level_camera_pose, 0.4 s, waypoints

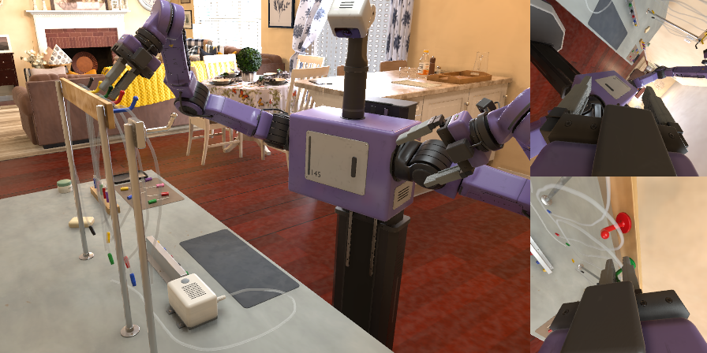R -349 159 990, -59 71 -40, -58 -71 -40, 17. L 302 271 827, -63 54 56, -59 -80 11, 94. Base. Camera 674, 0 35 94, 100 0 0
R413540497441571460442429460017 L576568457437554556441420511094 B500500500

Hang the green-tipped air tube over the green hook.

R435536512441571460442429460076
